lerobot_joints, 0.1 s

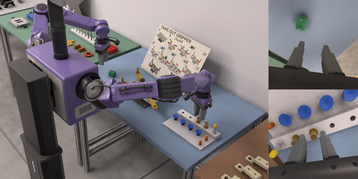R joints 126 56 33 87 -45 -79 50, 534 -415 916, 0 0 -100, 20 98 0, 32. L joints 126 59 53 118 76 92 -41, 444 242 971, 1 0 -100, -91 -42 0, 40. Torso joints 746. Base. Camera -562 -1171 1938, 55 62 -56, 75 -66 1
{"right_j1.pos": 126.1, "right_j2.pos": 55.9, "right_j3.pos": 33.2, "right_j4.pos": 86.8, "right_j5.pos": -45.1, "right_j6.pos": -79.4, "right_j7.pos": 50.3, "right_grip.pos": 35, "left_j1.pos": 126.1, "left_j2.pos": 59.0, "left_j3.pos": 52.7, "left_j4.pos": 118.2, "left_j5.pos": 75.9, "left_j6.pos": 91.9, "left_j7.pos": -40.9, "left_grip.pos": 43, "t1.pos": 745.6, "forward.pos": 0.0, "left.pos": 0.0, "turn_left.pos": 0.0}

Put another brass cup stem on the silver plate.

{"right_j1.pos": 123.9, "right_j2.pos": 55.5, "right_j3.pos": 32.8, "right_j4.pos": 86.5, "right_j5.pos": -46.4, "right_j6.pos": -76.2, "right_j7.pos": 49.3, "right_grip.pos": 35, "left_j1.pos": 126.2, "left_j2.pos": 59.0, "left_j3.pos": 52.7, "left_j4.pos": 118.3, "left_j5.pos": 75.9, "left_j6.pos": 91.9, "left_j7.pos": -40.9, "left_grip.pos": 43, "t1.pos": 745.6, "forward.pos": 0.2, "left.pos": 0.1, "turn_left.pos": 0.0}
